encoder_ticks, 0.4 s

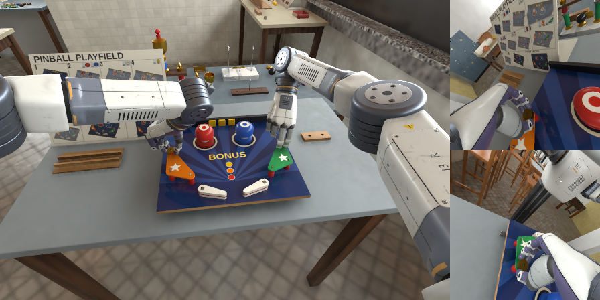R joints 91 17 -107 29 126 -116 -146, 609 -243 892, -2 1 -100, -94 35 3, 18, tips 15 29 124, 24 61 125, 6 62 125, -10 40 62, -21 40 55. L joints 101 13 -110 83 73 -97 128, 610 88 894, 0 0 -100, -52 -86 0, 17, tips 15 -30 124, 24 -62 126, 6 -62 125, -10 -40 60, -21 -40 55. Torso joints 618. Base. Head -7 44. Camera 131 -10 1334, 72 -9 -69, -12 -99 0
3084,2242,828,2373,3485,732,389,18,15,29,124,24,61,125,6,62,125,-10,40,62,-21,40,55,3193,2191,792,2989,2883,949,3503,17,15,-30,124,24,-62,126,6,-62,125,-10,-40,60,-21,-40,55,618,0,0,2048,1968,2546

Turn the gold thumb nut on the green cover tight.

3088,2329,872,2473,3549,836,633,3,16,41,121,22,54,123,6,56,122,-9,41,57,-21,40,52,3226,2248,766,3084,2825,1069,3360,2,17,-49,118,22,-52,122,6,-53,122,-10,-41,58,-21,-41,52,613,0,0,2048,1966,2545
